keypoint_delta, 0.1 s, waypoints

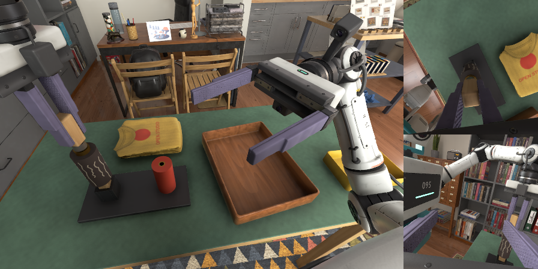R 31 160 201, -86 7 -51, -51 -4 86, 128. L -246 234 252, 0 100 0, 15 0 99, 25. Base. Head -22 43. Camera 471, 0 69 73, 100 0 0

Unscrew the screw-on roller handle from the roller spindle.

R500500500 L500501500488499517514499483 B500500500 E502500
